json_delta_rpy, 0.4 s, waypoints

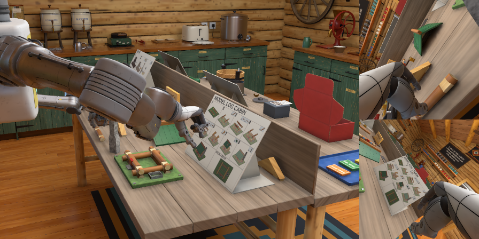R 583 -250 272, 41 -1 -91, 77 54 34, 20, tips 14 26 135, 16 76 135, 6 47 79, -11 44 71. L 432 595 61, 6 38 -92, -100 4 -5, 20, tips 14 -25 134, 16 -76 135, 7 -47 80, -11 -44 71. Base. Camera 91 -1307 729, 36 88 -32, 93 -38 0

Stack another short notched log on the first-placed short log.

{"right": {"position": {"x": 0.1, "y": 0.1, "z": 0.1}, "rotation": {"roll": -0.1, "pitch": 0.0, "yaw": 0.0}, "thumb": {"thumb_x": -0.3, "thumb_y": 0.1, "thumb_z": 0.0}, "index": {"index_x": -0.2, "index_y": -0.6, "index_z": -0.1}, "middle": {"middle_x": 0.3, "middle_y": 0.0, "middle_z": -0.2}, "ring": {"ring_x": 0.0, "ring_y": 0.0, "ring_z": -0.3}}, "left": {"position": {"x": -0.5, "y": -0.2, "z": -30.2}, "rotation": {"roll": 0.4, "pitch": -0.1, "yaw": 0.0}, "thumb": {"thumb_x": 0.0, "thumb_y": -1.0, "thumb_z": 0.0}, "index": {"index_x": 0.3, "index_y": 0.8, "index_z": 0.0}, "middle": {"middle_x": -0.1, "middle_y": -0.3, "middle_z": -0.1}, "ring": {"ring_x": 0.0, "ring_y": 0.0, "ring_z": -0.7}}, "base": {"forward": 0.0, "left": -0.1, "turn_left": 0.0}}
